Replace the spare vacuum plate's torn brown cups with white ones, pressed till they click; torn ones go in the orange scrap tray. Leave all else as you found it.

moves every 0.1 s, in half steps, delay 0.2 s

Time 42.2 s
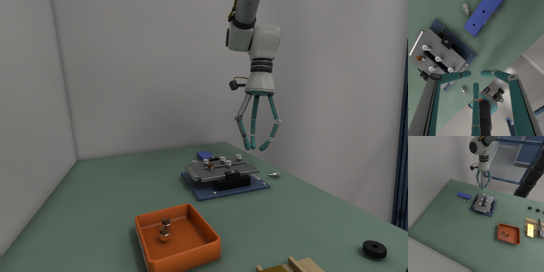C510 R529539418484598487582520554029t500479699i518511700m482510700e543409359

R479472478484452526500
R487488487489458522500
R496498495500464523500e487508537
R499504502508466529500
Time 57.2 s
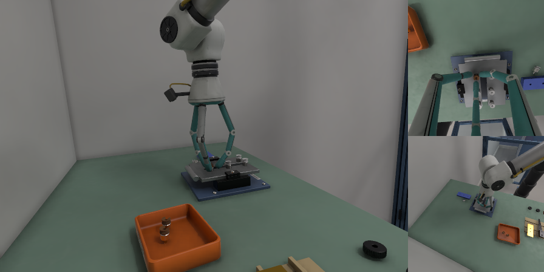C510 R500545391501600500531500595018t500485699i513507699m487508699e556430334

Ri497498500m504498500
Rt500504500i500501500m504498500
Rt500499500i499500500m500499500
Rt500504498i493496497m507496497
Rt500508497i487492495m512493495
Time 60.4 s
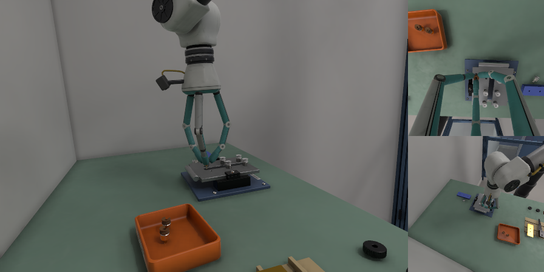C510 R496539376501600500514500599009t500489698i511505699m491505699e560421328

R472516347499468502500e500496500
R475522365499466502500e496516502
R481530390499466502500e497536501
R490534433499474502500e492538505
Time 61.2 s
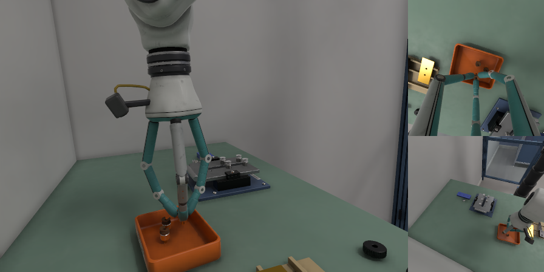C510 R487548337500600500480500598009t500489698i511505699m491505699e561423328

hold
Rt500506498i491495497m507495497
Rt500502499i497498499m502498499
Rt500499500i501500500m499500500
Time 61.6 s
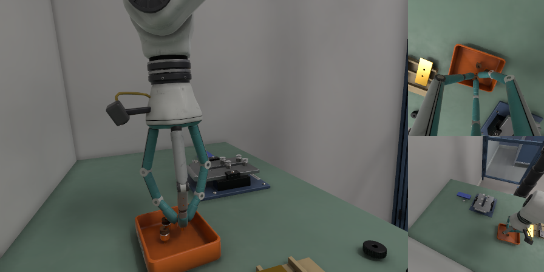C510 R487549337500600500479500598009t500489698i511506699m491505699e561424328

Rt500499500i501501500m499501500
Rt500498500i502501500m499501500
Rt500498500i502501500m498501500
Rt500498500m498501500
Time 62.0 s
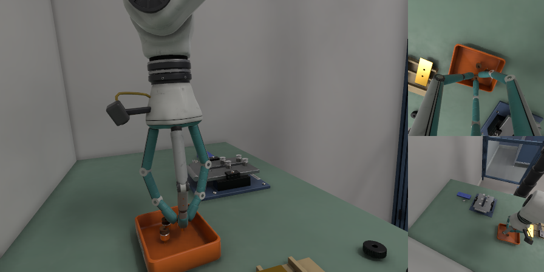C510 R487549337500600500479500598013t500487699i512507699m490506699e561424328

Rt500498500i502501500m496502500
R503494499t500497501i502502500m496502500
R504480500499496497500t500495501i504503500m495503500
R505466503494490494500
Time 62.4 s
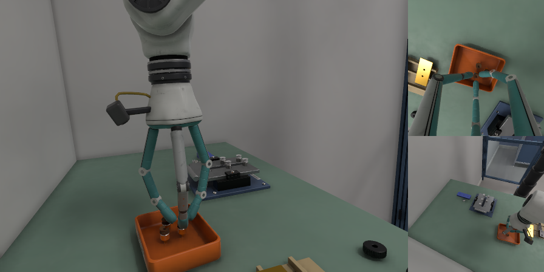C510 R487549337500600500479500598020t500484699i515508699m486508699e561424328

R509460512487478487500e481496519
R516464524479466480500t500499500e469506532
R529468541474456473500e460514546
R540468553469452470500
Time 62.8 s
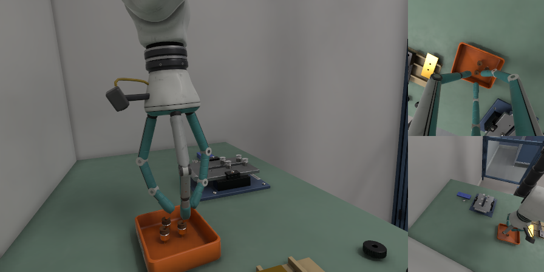C510 R489543339507600494469508595028t500480700i518510699m483510699e559421330

R553466567469450467500
R561466577469448467500
R569470582469448467500
R571474583469448470500
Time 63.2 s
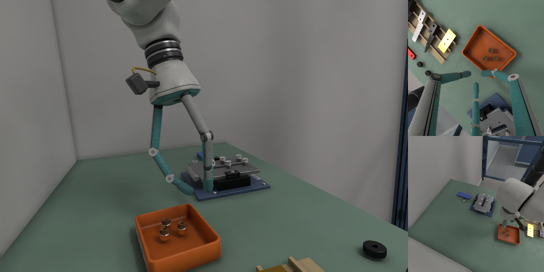C510 R498538349528594481446532578028t500480700i518510699m483510699e551420340

R569480579469448470500
R564486572470448468500e478586543
R554496561470450468500e481600547
R545504546470450468500
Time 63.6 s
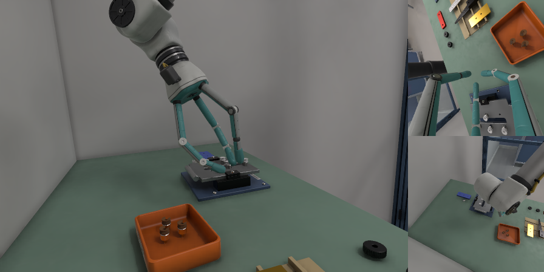C510 R512533362550583476433555551028t500480700i518510699m483510699e546424350

R529508529474456473500
R517510518479464478500
R509506508487478487500
R508502502
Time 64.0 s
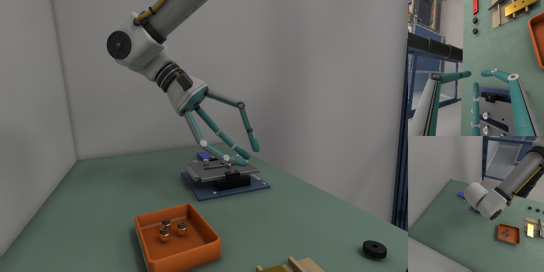C510 R518534369569569481434572522028t500480700i518510699m483510699e544439358

hold
hold
hold
hold
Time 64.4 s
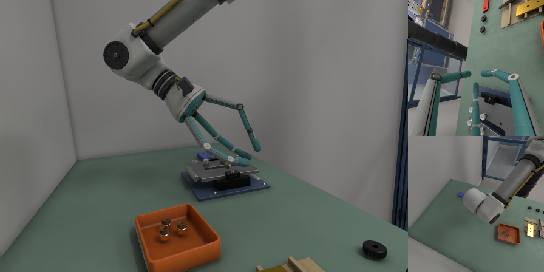C510 R519534370572567482435574517028t500480700i518510699m483510699e544442360

B501494500
B502484500
B503473500
B504463500
B506453500
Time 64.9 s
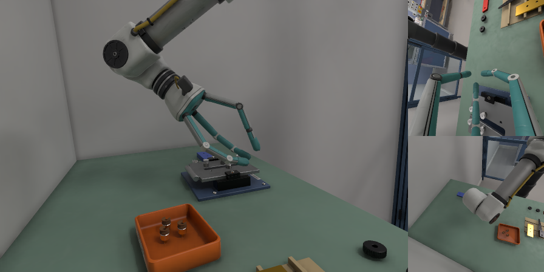C510 R518534372572567482435574517028t500480700i518510699m483510699e541442366

B507446500
B507441500
B508438500
B508436500
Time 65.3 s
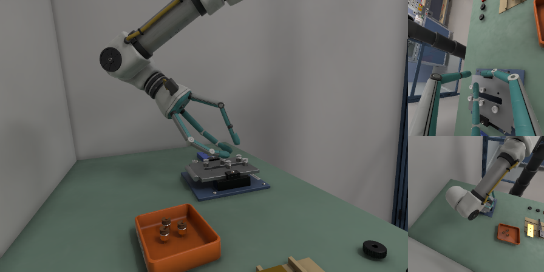C510 R507534391572567482435574517028t500480700i518510699m483510699e530443387

B508437500
B507439500
B507443499
B506449499
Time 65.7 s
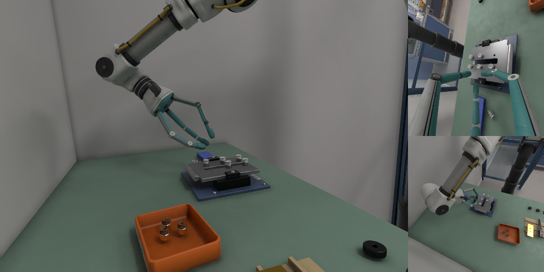C510 R494535416572567482435574517028t500480700i518510699m483510699e517442410

B505458500
B504467500
B503477500
B502488500
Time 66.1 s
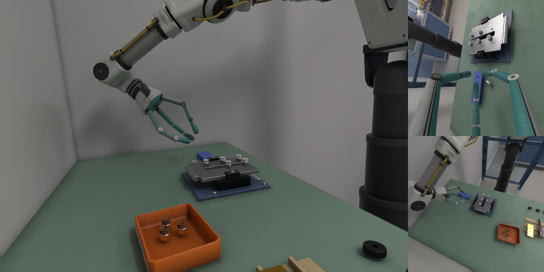C510 R484535435572567481435574516028t500480700i518510699m483510699e509441426

hold
hold
hold
hold
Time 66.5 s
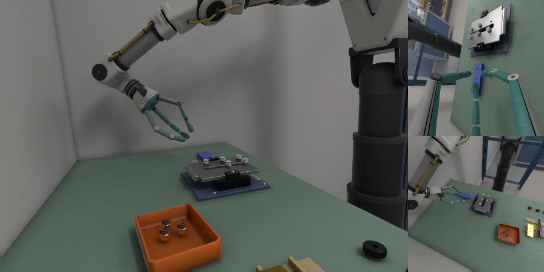C510 R482535438572567482435574517028t500480700i518510699m483510699e507441428

hold
hold
hold
hold
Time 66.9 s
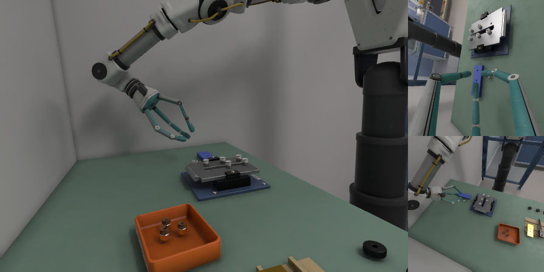C510 R482534438572567482435574517028t500480700i518510699m483510699e507442429

hold
R505500499
R505516499
R505536499
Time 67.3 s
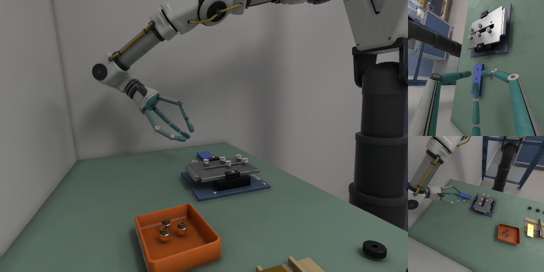C510 R482535439572567482435574517028t500480700i518510699m483510699e507442429

R505556499
R505566499
R504560500
R505544499
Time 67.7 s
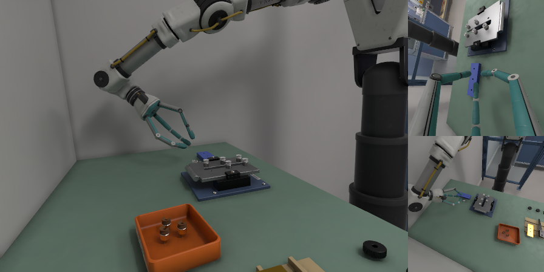C510 R482543438572567482435574517028t500480700i518510699m483510699e507450434

R505524499
R505510499
hold
hold
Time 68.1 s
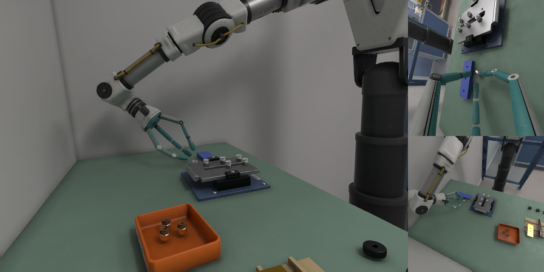C510 R483550438572567482435574517028t500480700i518510699m483510699e508456438

hold
R516506493500496500500e508520502
R526516488500494500500
R532522487500494500500
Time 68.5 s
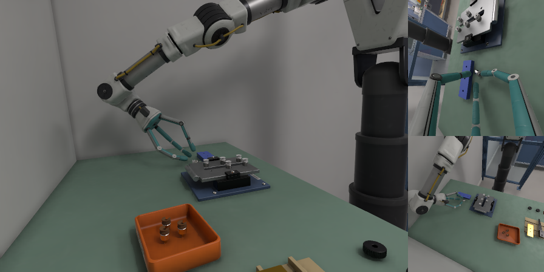C510 R483550438572567482435574516028t500480700i518510699m483510699e508456438

R528520489t500503500i498499500m502499500
R519512495t500505500i496498500m504498500
R514508497t500505500
R508504498t500505500i496498500m504498500
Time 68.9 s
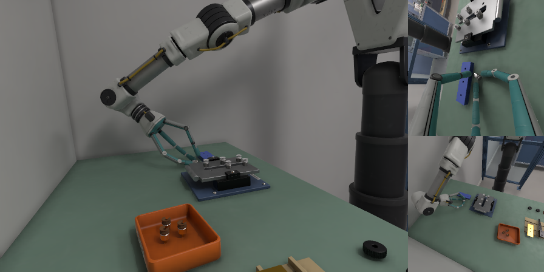C510 R487554437573567484435574515024t500483700i516509699m484509699e510458434

R505504499t500505500i496498500m504498500
R505504499t500505500i496498500m504498500
R504504500t500505500i500501500m500501500
R505504499t500501500i498501500m502501500
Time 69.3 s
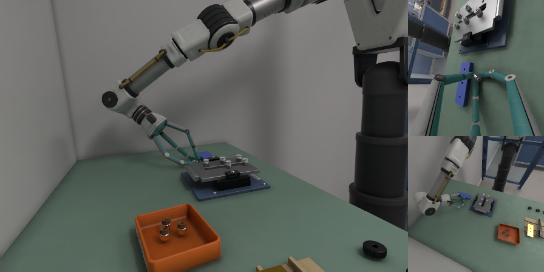C510 R487555436572567484435574515013t500489700i512505699m488505699e511459434

Rt500505498i494499498m506499498
Ri494500499
Rt500505498m505500499
hold
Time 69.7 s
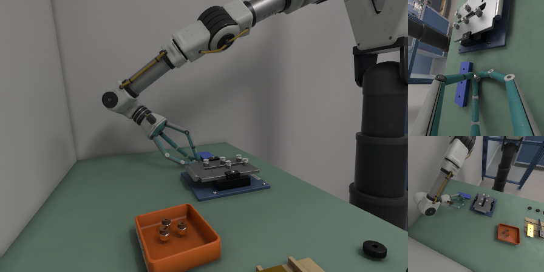C510 R487555436573567484435574515011t500489699i512504699m489504699e511460435

R505500499
R505496499
R505488499
R505480499
R505474499t500502499i495499498m506498498
R504470500i494498498
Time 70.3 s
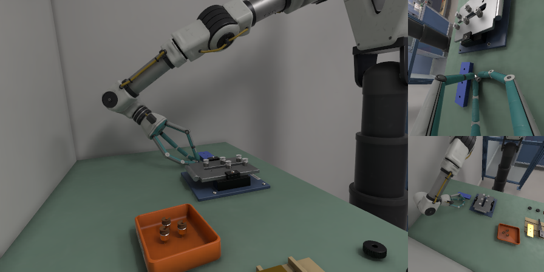C510 R487554436573567484435574515010t500492698i512506699m488506699e511458433

R504470500500498500500
R505478499m506499498
R504486498
Ri494499498
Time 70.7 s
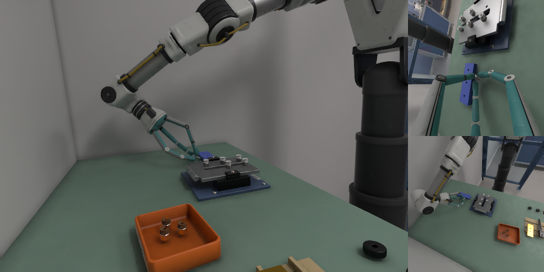C510 R487550437572567484434574514010t500491698i512505699m488505699e510455430

hold
hold
R504470500
R505444499
R504422498
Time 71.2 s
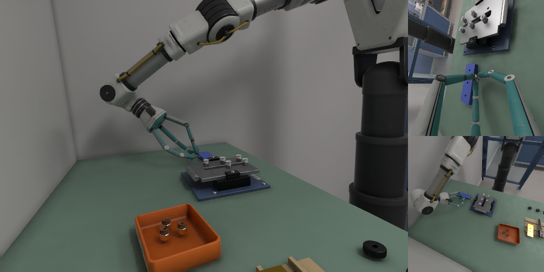C510 R487550436573567484435574514010t500491698i511505699m489506699e510454429

R504422498
R505444499t500500501i494500498
hold
hold
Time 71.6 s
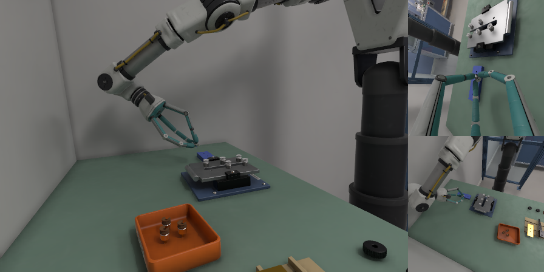C510 R487538436572567484434574514010t500491698i511505699m488506699e511445422

hold
R503498499m507500498
hold
B499506500
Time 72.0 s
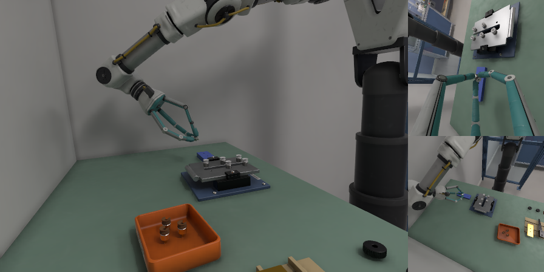C510 R487536436573567484435574514010t500491699i511506699m488506699e511445421

Rt500502499i495498499m505497499 B498517500
B497531500
B496543500
Rm506498498 B494553499
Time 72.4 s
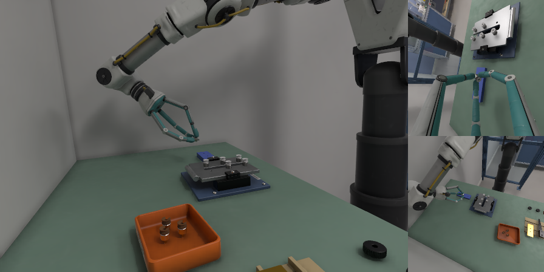C510 R489536434573567484435575514010t500492699i512506699m489506699e514444415

Rm506499498 B493559499
Rt500501500 B493563500
Ri494498498 B493563500
B493562500
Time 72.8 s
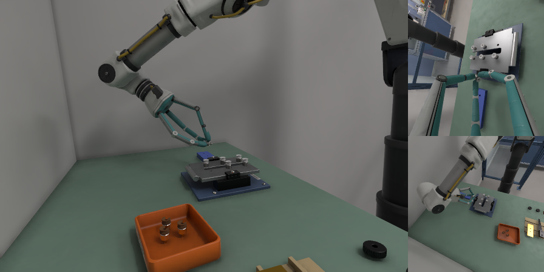C510 R500536411573567484435574514010t500492699i512506699m489506700e526444392

B494557500
Ri494499498 B494551500
B495542500
B496531500
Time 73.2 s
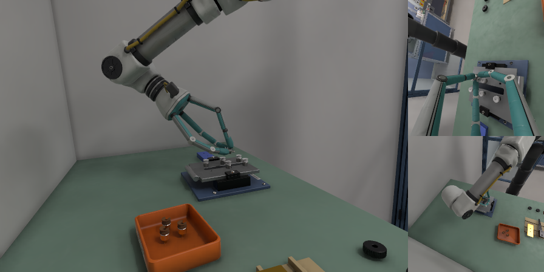C510 R512536388573567484435574514010t500492699i512505699m489506700e537445371

B498519500
hold
Rt500500499
hold
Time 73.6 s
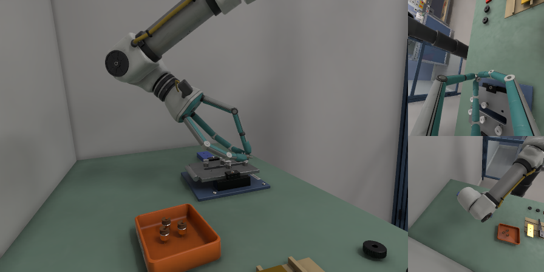C510 R518535377572567485434574515010t500492699i512506699m489506700e541445364

Rm506499498
hold
hold
R508494495491494515500 B500500500
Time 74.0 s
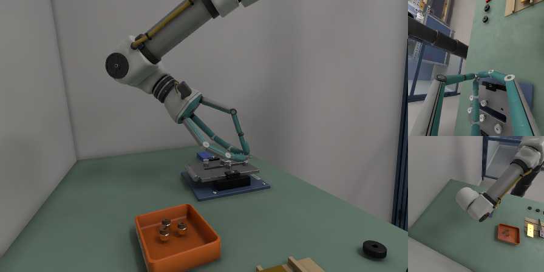C510 R517536379573567484435574514010t500491698i512505699m489506700e541445364

R506492501481488531500t500500501
R504488509474482547500
R500488516471480555500t500502500i495498498m505498498
R495490523472476558500e523436451
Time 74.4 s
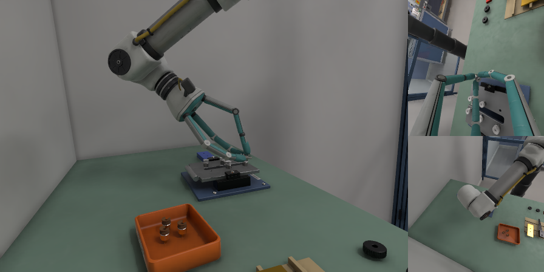C510 R517536379566573482427568506010t500491699i512505699m489506699e543439356

R491492527473474559500e516442465
R488494530477472561500e513444475
R487496532479472562500e511452481
R486498534481472561500
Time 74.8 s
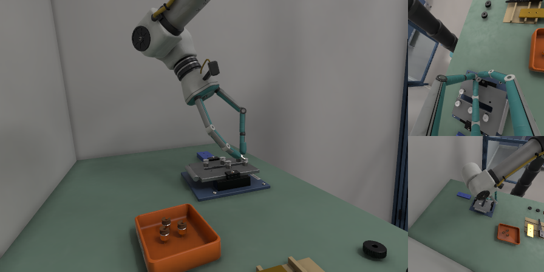C510 R514536382539589476408537486010t500492699i512505699m489506699e547428348

R485500533484470561500
R486502531487470563500
R487502529489470564500i494499498
R489504526494470564500
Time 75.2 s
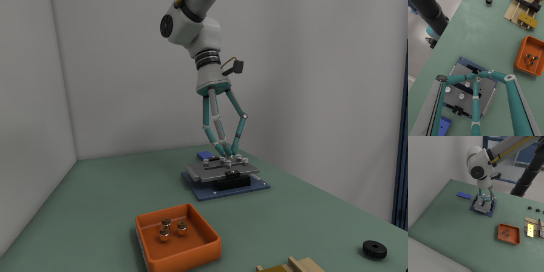C510 R509537388509595470405499468010t500492699i512505699m489506699e548421346

R491506523494472564500
R495506516497472562500i495499499m506499498e487506518
R498508511501476557500e485514517
R500510504501482545500
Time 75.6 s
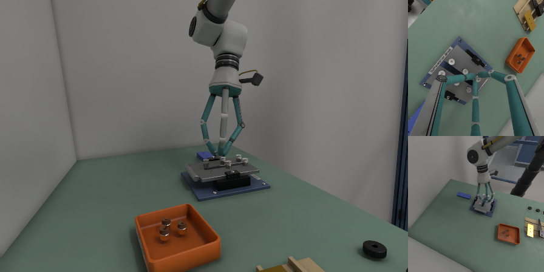C510 R505538392478591465420463453010t500492699i511505699m488506699e547420348

R500512500502488532500i494499498
R499508497501492517500
hold
hold
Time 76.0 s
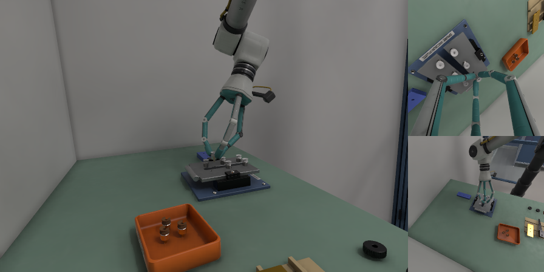C510 R503540393460584463437446445010t500492699i512506699m489506699e546423349

R504498498499500502500
hold
hold
hold
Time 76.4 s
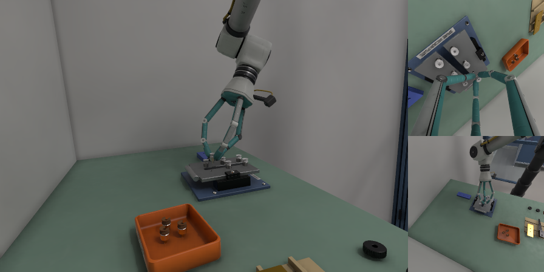C510 R503540393458583463439444444010t500492699i512506699m489506699e546424350

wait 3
Rt500500499
hold
R498506499
R497514498t500501500
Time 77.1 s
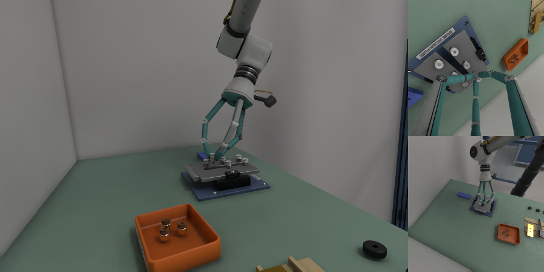C510 R503540393458583463439444444010t500492698i512505699m489506699e546424350

R495518497
R496516495
R497510493
R499508495
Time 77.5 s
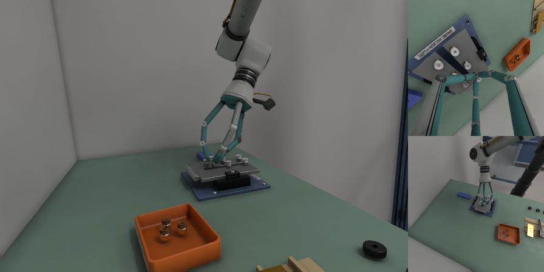C510 R502543393458583463439444444010t500492698i512505699m489506699e545426350

R502506497
R503504499
R504502500
hold
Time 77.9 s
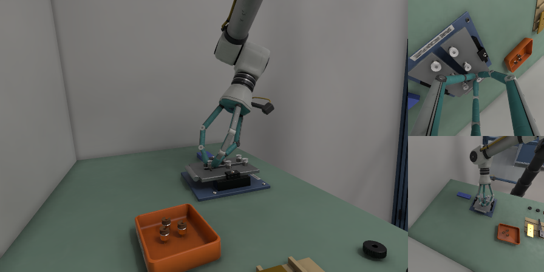C510 R501544392458583463439444444010t500492698i512505699m489506699e545427350

Ri494500498
hold
hold
R503500499t500502500i491498498m508498498
